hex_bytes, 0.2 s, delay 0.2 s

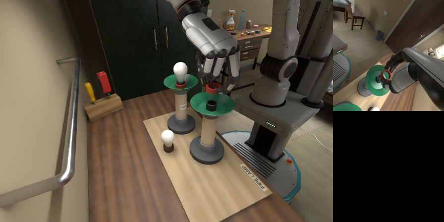R 126 243 456, 0 100 0, 67 0 -74, 38, tips 22 38 176, 34 97 178, 9 97 177, -15 61 79, -31 59 72. Base. Camera 555, -4 59 81, 100 6 0

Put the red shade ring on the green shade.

80280B85D89180E800D3F800800800800800800800800800800800800800800800800800800
